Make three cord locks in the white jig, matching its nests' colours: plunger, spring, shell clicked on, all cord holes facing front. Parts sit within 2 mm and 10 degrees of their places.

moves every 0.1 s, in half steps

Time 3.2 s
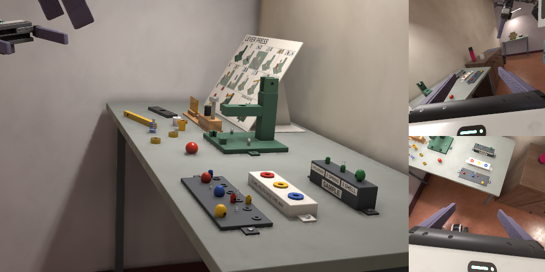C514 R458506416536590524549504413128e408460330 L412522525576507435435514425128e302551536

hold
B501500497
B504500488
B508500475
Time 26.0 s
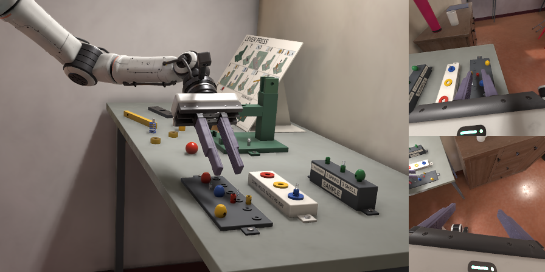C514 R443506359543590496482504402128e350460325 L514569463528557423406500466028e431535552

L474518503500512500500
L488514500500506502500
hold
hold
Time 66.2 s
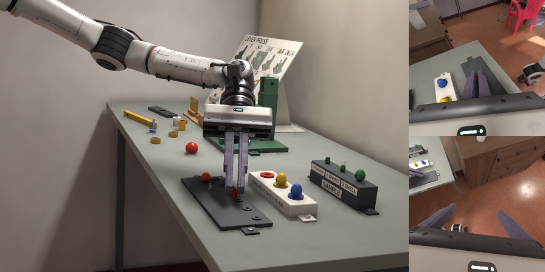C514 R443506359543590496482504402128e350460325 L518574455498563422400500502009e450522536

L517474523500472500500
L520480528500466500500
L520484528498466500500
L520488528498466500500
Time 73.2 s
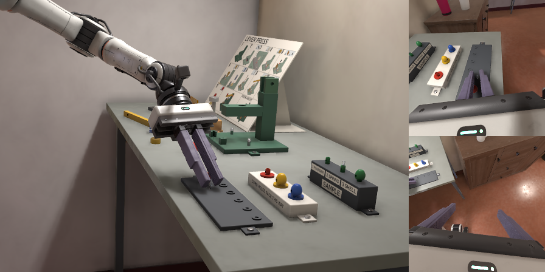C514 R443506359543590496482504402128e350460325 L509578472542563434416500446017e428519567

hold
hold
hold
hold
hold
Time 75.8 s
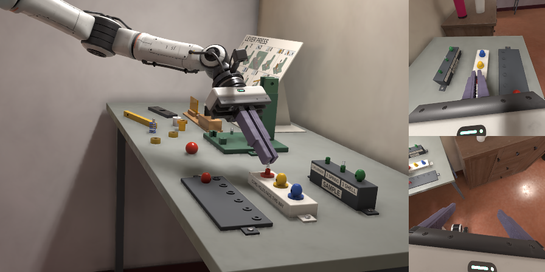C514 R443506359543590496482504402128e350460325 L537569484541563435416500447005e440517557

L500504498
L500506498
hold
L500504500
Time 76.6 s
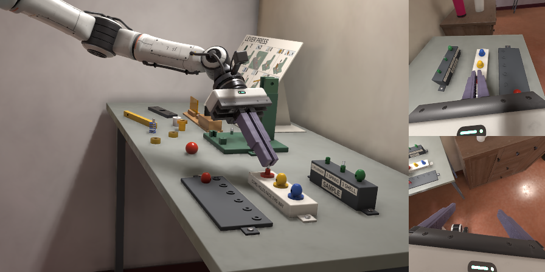C514 R443506359543590496482504402128e350460325 L537570484541563435415500447005e440518556

hold
hold
hold
hold
L500498500
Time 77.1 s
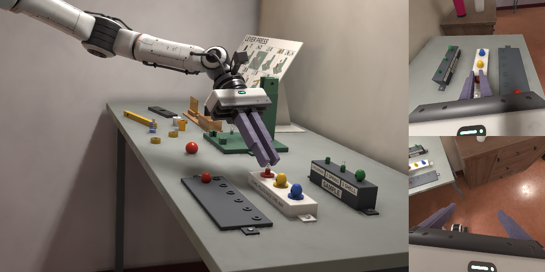C514 R443506359543590496482504402128e350460325 L537570484541564435415500447014e440518556

L494488501
L482476504
L451472502500502500500
L422478500500504500515
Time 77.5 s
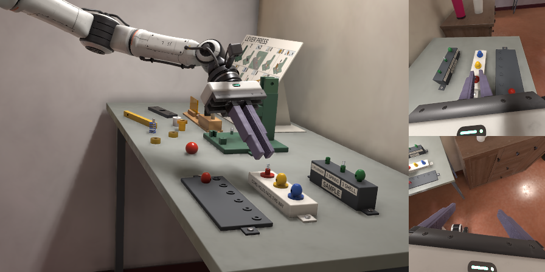C514 R443506359543590496482504402128e350460325 L532566485541564435415500447014e437516561

L407494493500504500500
L404510489498504500500
L416522487498506500500
L434528487
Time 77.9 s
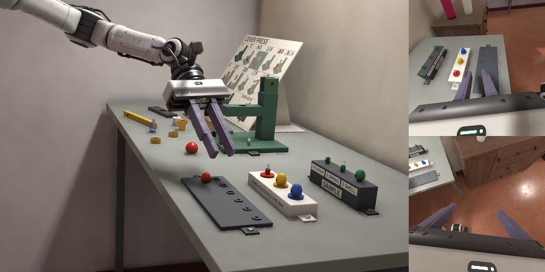C514 R443506359543590496482504402128e350460325 L512567483539563433414500450029e425514571

L459526490
L480520494
L493512497
hold
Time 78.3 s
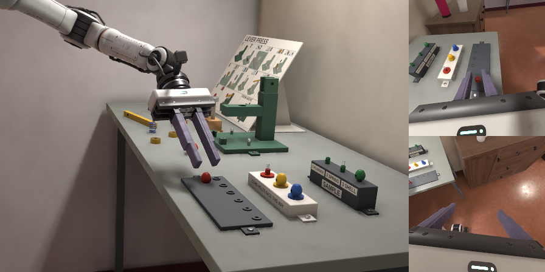C514 R443506359543590496482504402128e350460325 L506572481539563433413500450029e423515573

hold
hold
L502508498
L504518497
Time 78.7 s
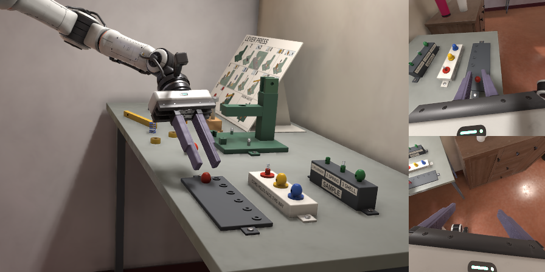C514 R443506359543590496482504402128e350460325 L506573481539563433413500450029e423515572

L503524495
L504522497
L502516500
L500510500
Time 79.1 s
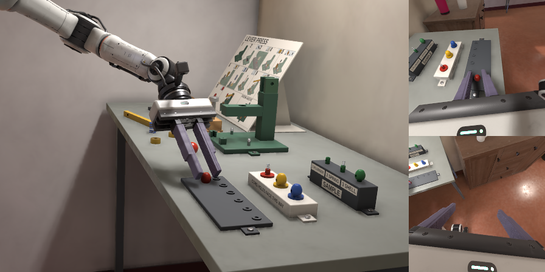C514 R443506359543590496482504402128e350460325 L507577480539563433413500450029e423517571

L500506500
hold
hold
L500500500500500500485
hold
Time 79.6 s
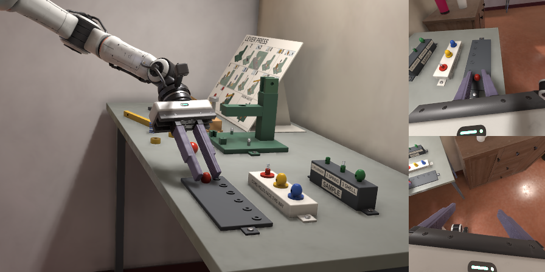C514 R443506359543590496482504402128e350460325 L507578480539563433413500450028e423518571

hold
hold
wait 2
L504486501500498500500
L511472502500494500500
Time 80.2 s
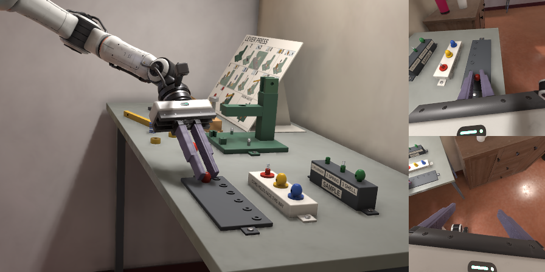C514 R443506359543590496482504402128e350460325 L507576481539563433414500450018e424517571

L527464503500486500500
L544460503500476500500
L552464505500470500500e521486494
L557472507500468498500
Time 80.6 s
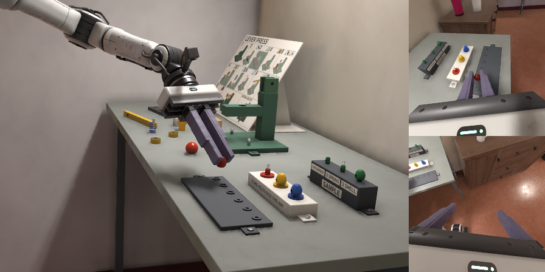C514 R443506359543590496482504402128e350460325 L516569482549563440423500437018e427514571

L558480506500468500500
L559484508500466500500
L559490508500466500500
L555496509500468500500
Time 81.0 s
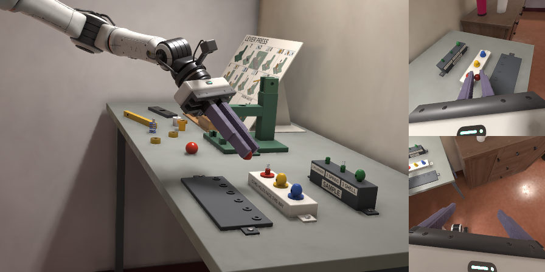C514 R443506359543590496482504402128e350460325 L528565483562563454441500420018e432517565

L549500508500472498500
L540504506500476498500
L527510505500484500500
L515512503500492500500
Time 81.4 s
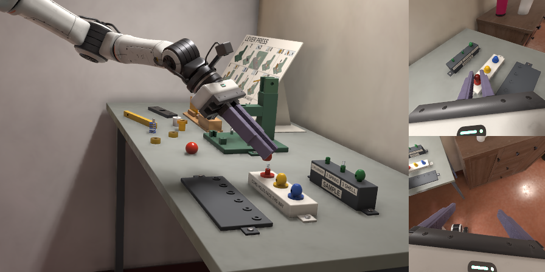C514 R443506359543590496482504402128e350460325 L537566484570563466455500410018e436522559

hold
L500502500
L500500500500500500500
hold
L500500500
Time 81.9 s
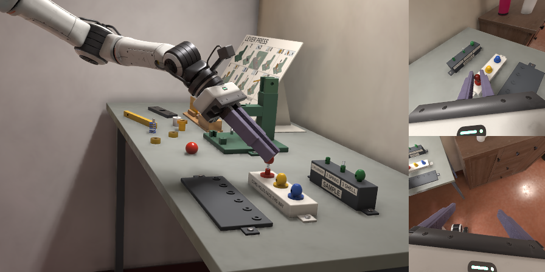C514 R443506359543590496482504402128e350460325 L538567485570563466457500410018e436522558

L500506500
L500510500
L500514500
L500514500
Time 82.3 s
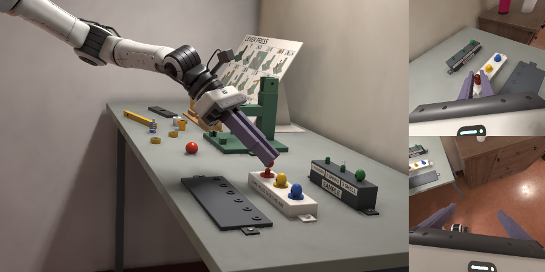C514 R443506359543590496482504402128e350460325 L538569485570563466457500410018e436523558

L500512498
L500508498
L500504500
hold
hold
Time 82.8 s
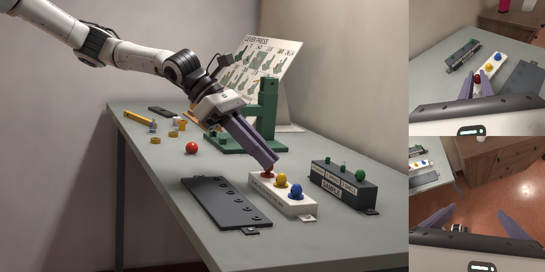C514 R443506359543590496482504402128e350460325 L538571485570563466457500410018e435524558

L500504500
L500506500
L500508500
L500506500500500500510
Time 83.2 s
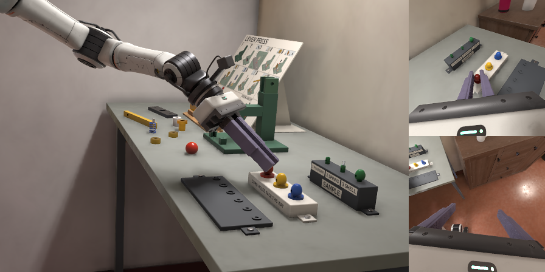C514 R443506359543590496482504402128e350460325 L538572485570563466457500410018e435524557

L500502500500500500508
hold
hold
hold
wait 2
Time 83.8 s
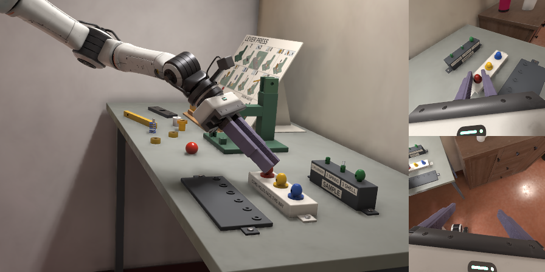C514 R443506359543590496482504402128e350460325 L538572485570563466457500410026e435525557

L498492500
L498486500
L498482500e503486505
L498484502500500500487
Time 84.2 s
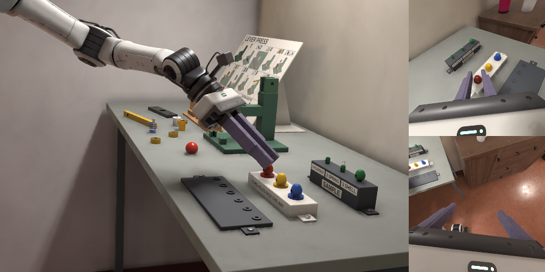C514 R443506359543590496482504402128e350460325 L538570485570563466457500410026e435523558

L498488502
hold
hold
L500498500500500500486
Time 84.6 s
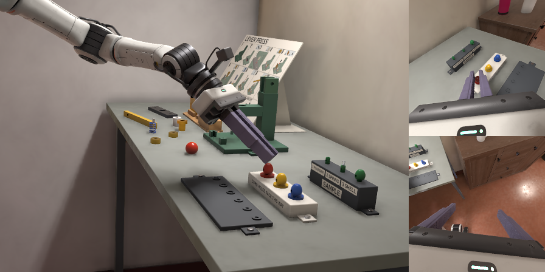C514 R443506359543590496482504402128e350460325 L537568485570563466457500410013e435522559

hold
L500500500
L500508500
L498516500500500502500
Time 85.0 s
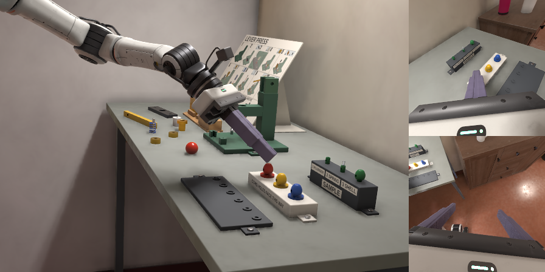C514 R443506359543590496482504402128e350460325 L538568485570563466457500410000e435522559

L495526503503500505500
L491542506504498509500
L488560509505498513500
L486576513507498515500
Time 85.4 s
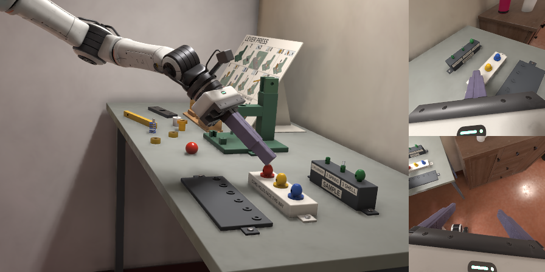C514 R443506359544590496482504402128e350460325 L537569485570563467457500410000e436523558

L485584515510498516500
L481592516510498518500
L480594514508498521500
L482590514
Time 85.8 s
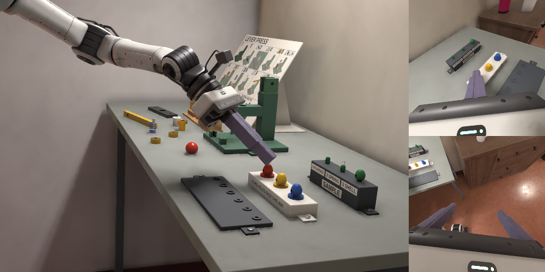C514 R442506359544590496482504402128e350460325 L537569485570563467457501410000e436523558

L488564511505498515500
L493536508504498509500
L500512502501500504500
L504494497500500502500
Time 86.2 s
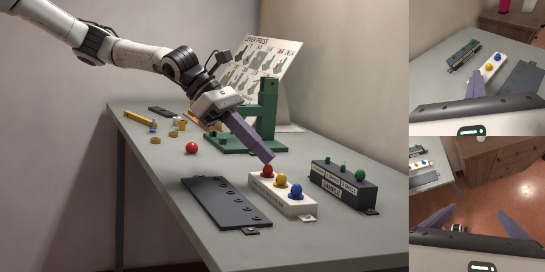C514 R443506359543590496482504402128e350460325 L537569485570563466457500410000e435523559

L502490498500500500500
L501490496
L500498500
hold
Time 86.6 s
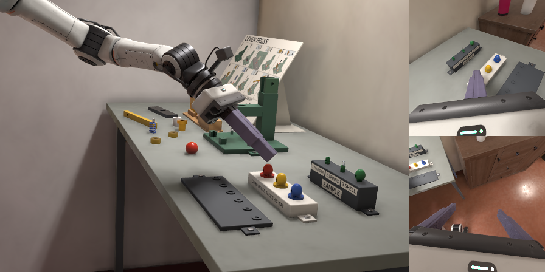C514 R443506359543590496482504402128e350460325 L538568485570562466457500410000e435523558

hold
hold
L500486500500500502540e505486505
L498468500500500500540e506480509
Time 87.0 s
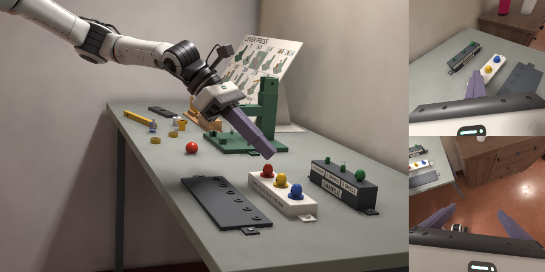C514 R443506359543590496482504402128e350460325 L538565485570563466457500410000e436522559

L491444506500500500540
L483428508500500500540
L476428513500500500540
L470446512500500500532
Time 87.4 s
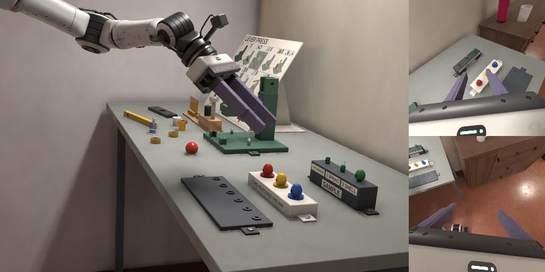C514 R443506359543590496482504402128e350460325 L533551487570563467457500410067e435516563

L474466512500500500500
L482484510
L491496506
hold
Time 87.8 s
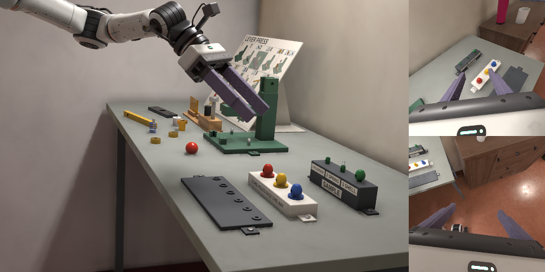C514 R443506359543590496482504402128e350460325 L530548489570563467457500410070e432514566

hold
hold
hold
hold
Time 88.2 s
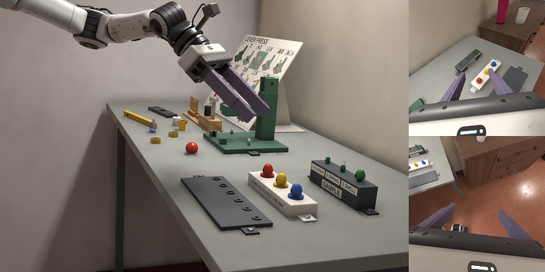C514 R443506359543590496482504402128e350460325 L530548489570563467457500410070e432514566

hold
hold
hold
hold
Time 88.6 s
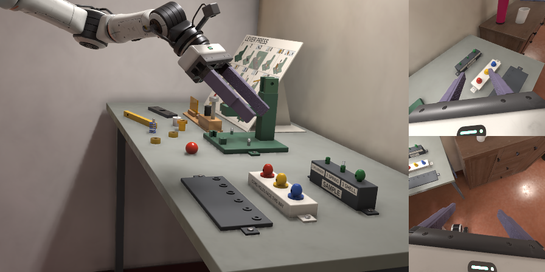C514 R443506359543590496482504402128e350460325 L530548489570563467457500410070e432514566

done
